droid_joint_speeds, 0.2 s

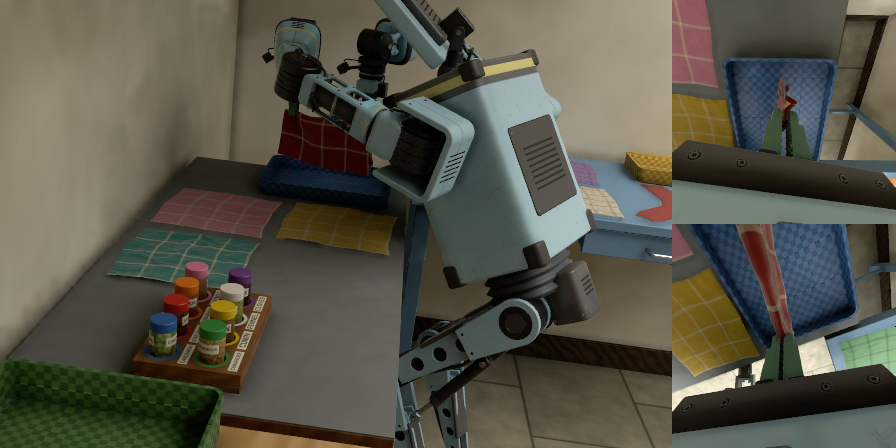R joints 146 25 -90 114 -66 90 -109, 393 -59 201, -1 0 -100, 32 -95 0, 2. L joints 136 4 -87 61 -81 100 -104, 585 3 202, 1 1 -100, 30 -95 0, 7. Torso joints 338. Base. Camera -727 1766 720, 51 -79 -35, -81 -57 11

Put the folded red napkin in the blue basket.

[0.00, -0.02, 0.00, -0.02, 0.00, 0.00, 0.00, 0.97, 0.00, 0.02, 0.00, 0.01, 0.00, 0.00, 0.00, 0.95, 0.000, 0.090, -0.108, -0.07]
